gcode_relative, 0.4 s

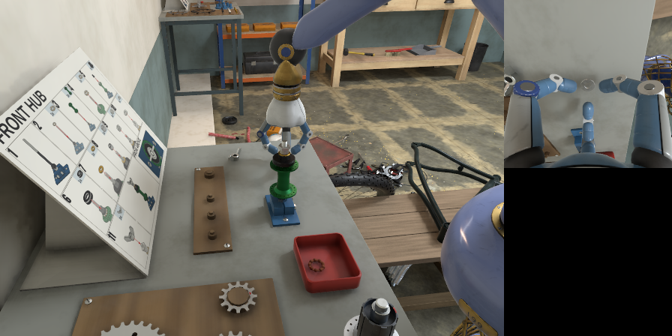R 280 -451 20, -1 0 -100, -59 81 1, 37, tips 0 -27 133, 23 13 133, -23 13 133. Base. Camera 619 215 451, -31 -79 -53, -93 37 -1

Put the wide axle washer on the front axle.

G91 G1 X0.7 Y1.4 Z-13.2 A0.0 B0.0 C0.0 S36.7
